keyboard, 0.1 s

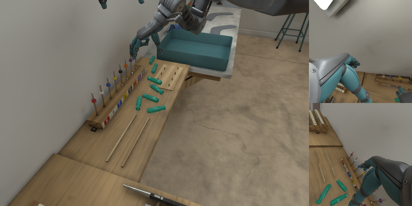R -29 405 786, 0 100 0, -98 0 -22, 96, tips 15 -12 123, 24 106 124, 6 106 126, -10 40 66. L -98 175 687, 0 100 0, 95 0 31, 96, tips 15 12 123, 21 -106 124, 4 -106 125, -13 -107 122. Base. Camera 667, 0 65 76, 100 0 0

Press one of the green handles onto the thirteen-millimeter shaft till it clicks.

B -9 -12 -2.6
